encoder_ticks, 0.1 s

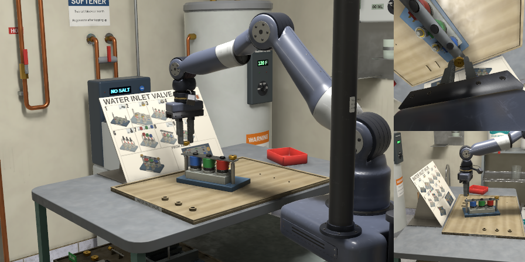R joints -24 50 53 0 76 -163, 591 239 142, 0 0 -100, -13 99 0, 24. Torso joints 544. Base. Camera -988 910 501, 90 -40 -19, -41 -91 -2
1772,2620,2655,2046,2916,189,24,544,0,0,2048

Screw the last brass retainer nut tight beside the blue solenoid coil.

1772,2623,2659,2046,2909,190,18,544,0,0,2048
